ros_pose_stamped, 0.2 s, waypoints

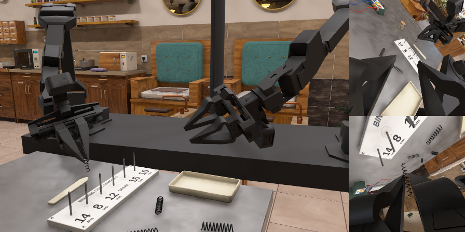R 487 -135 120, 41 68 -61, -76 62 18, 7. L 440 80 170, 31 -82 -48, -80 -50 33, 39. Camera 993 227 333, -93 -31 -22, -31 95 -1
right_pose: {position: {x: 0.4871, y: -0.1346, z: 0.1204}, orientation: {x: -0.348, y: 0.826, z: 0.261, w: 0.359}}
right_gripper: {position: 0.0073}
left_pose: {position: {x: 0.4402, y: 0.0798, z: 0.1698}, orientation: {x: 0.790, y: -0.344, z: 0.356, w: 0.362}}
left_gripper: {position: 0.0394}

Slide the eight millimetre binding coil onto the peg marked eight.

right_pose: {position: {x: 0.4879, y: -0.1381, z: 0.1166}, orientation: {x: -0.383, y: 0.809, z: 0.237, w: 0.379}}
right_gripper: {position: 0.0027}
left_pose: {position: {x: 0.4404, y: 0.0797, z: 0.1696}, orientation: {x: 0.790, y: -0.344, z: 0.356, w: 0.362}}
